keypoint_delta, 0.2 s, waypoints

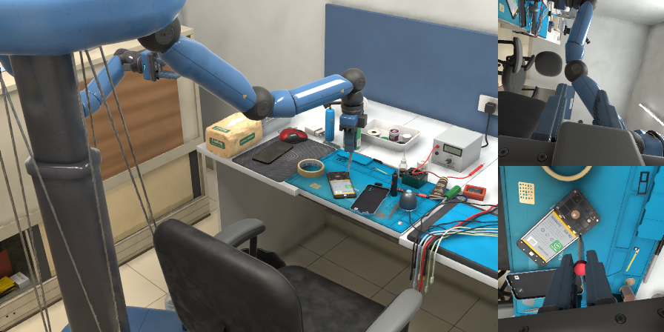R 284 898 1712, 0 100 0, 44 0 90, 16. L -272 677 1884, 86 1 -52, 0 -100 -1, 35. Base. Camera 1774, -2 49 87, 100 4 0

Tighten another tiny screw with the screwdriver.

R500503500500501520501501481 L501500500 B500500500
